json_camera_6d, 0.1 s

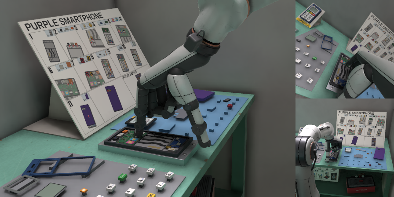R 42 73 740, 10 96 27, -82 -8 56, 97, tips 22 -16 175, 21 143 178, 9 62 106, -14 58 94, -30 56 85. Base. Camera 1098, -5 -95 -30
{"arm": {"position": [0.042, 0.073, 0.740], "rotation": [-0.559, 0.277, -0.782, -0.824, -0.076, 0.562], "gripper": 0.097, "thumb": [0.022, -0.016, 0.175], "index": [0.021, 0.143, 0.178], "middle": [0.009, 0.062, 0.106], "ring": [-0.014, 0.058, 0.094], "little": [-0.030, 0.056, 0.085]}, "base": [0.000, 0.000, 0.000]}

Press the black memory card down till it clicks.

{"arm": {"position": [0.043, 0.074, 0.740], "rotation": [-0.559, 0.277, -0.782, -0.823, -0.074, 0.562], "gripper": 0.098, "thumb": [0.021, -0.015, 0.176], "index": [0.021, 0.149, 0.176], "middle": [0.009, 0.062, 0.106], "ring": [-0.014, 0.058, 0.094], "little": [-0.030, 0.056, 0.084]}, "base": [0.000, 0.000, 0.000]}
